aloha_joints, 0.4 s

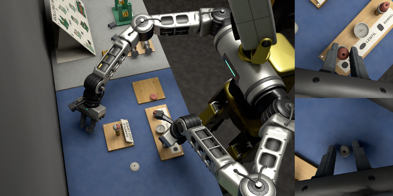R joints 88 18 -106 58 -82 50 -1, 636 -77 26, 33 27 -91, 64 -77 0, 32. L joints 104 48 -111 131 -101 53 26, 364 82 85, 21 -36 -91, -87 -50 0, 23. Torso joints 405. Base. Camera 587 595 1119, -17 -55 -82, -96 29 0
[1.819, 0.835, -1.937, 2.288, -1.756, 0.930, 0.457, 0.21, 1.543, 0.310, -1.847, 1.006, -1.432, 0.879, -0.016, 0.29, 0.405, 0.000, 0.000, 0.000]

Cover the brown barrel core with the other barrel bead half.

[1.754, 0.827, -1.967, 2.275, -1.849, 0.899, 0.482, 0.20, 1.520, 0.302, -1.849, 0.989, -1.438, 0.861, -0.024, 0.28, 0.405, 0.000, 0.000, 0.000]
